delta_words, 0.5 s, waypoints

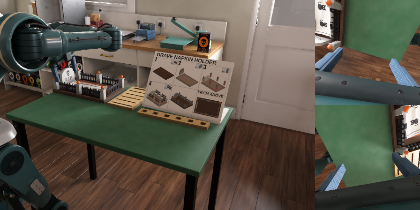R -417 430 1250, 7 99 15, 43 -17 89, 110. L -586 432 1328, 8 98 17, -42 19 -89, 110. Base. Camera 634, 1 42 91, 100 -2 0

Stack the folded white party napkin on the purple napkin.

done
